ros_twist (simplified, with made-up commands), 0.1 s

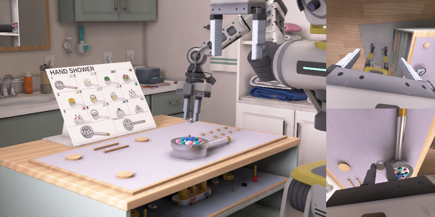R 69 -559 109, 16 6 -99, -38 92 -1, 27. L 401 44 377, 0 0 -100, 0 -100 0, 110. Base. Camera 1066 803 442, -54 -83 -18, -84 54 0

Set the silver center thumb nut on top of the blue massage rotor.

right_twist: {linear: {x: 0.147, y: 0.189, z: -0.005}, angular: {x: -0.01, y: 0.01, z: 1.16}}
right_gripper: {position: 0.016}
left_twist: {linear: {x: 0.000, y: 0.000, z: 0.000}, angular: {x: 0.00, y: 0.00, z: 0.00}}
left_gripper: {position: 0.110}
cmd_vel: {linear: {x: 0.000, y: 0.000}, angular: {z: 0.00}}
